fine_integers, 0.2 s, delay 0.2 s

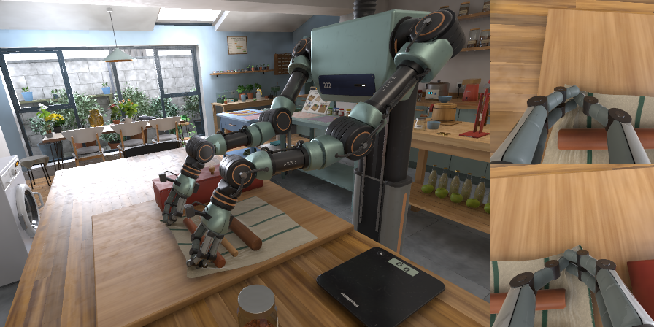R 726 -121 51, 54 0 -84, 0 -100 0, 0, tips 0 -14 143, 12 -4 144, -12 -3 144. L 726 123 52, 53 -1 -85, -1 -100 1, 0, tips 0 12 144, 12 2 144, -12 1 145. Base. Camera 859 660 463, -44 -84 -31, -87 48 -6
72639,-12146,5108,-30156,12,-8754,0,0,-1383,14321,1151,-380,14396,-1151,-266,14442,72612,12304,5187,30116,-88,8694,0,0,1189,14409,1152,187,14438,-1151,55,14497,0,0,0

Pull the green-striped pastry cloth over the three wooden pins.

69838,-12124,9073,-27848,-885,-10327,0,0,-455,13939,1152,-901,14141,-1152,-926,14102,69891,12338,9044,27938,-957,10436,17,0,46,13901,1152,952,14054,-1151,801,14077,0,3,2
